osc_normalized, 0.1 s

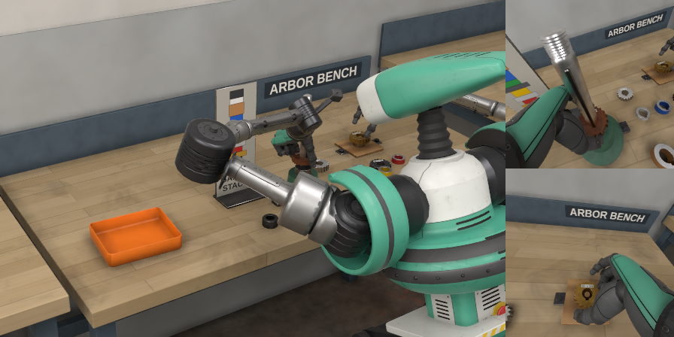R 686 -302 67, 16 47 -87, 95 -31 0, 49, tips 15 3 124, 15 90 125, 6 44 74, -10 40 66, -22 39 60. L 551 0 111, 3 -40 -92, -100 -5 -1, 51, tips 15 -12 124, 23 -78 125, 5 -78 125, -10 -40 61, -21 -40 55. Base. Camera -769 1017 957, 74 -49 -47, -54 -84 2

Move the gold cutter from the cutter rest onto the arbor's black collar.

[0.000, 0.000, 0.000, 0.000, 0.000, 0.000, -0.02, 0.000, 0.000, 0.000, 0.000, 0.000, 0.000, 0.000, 0.000, 0.000, 0.000, 0.000, 0.000, 0.000, 0.000, 0.000, 0.002, 0.001, 0.032, 0.000, 0.000, 0.000, 0.24, 0.000, 0.000, 0.000, 0.000, 0.000, 0.000, 0.000, 0.000, 0.000, 0.000, 0.000, -0.006, 0.000, -0.004, -0.008, 0.000, 0.000, 0.000]
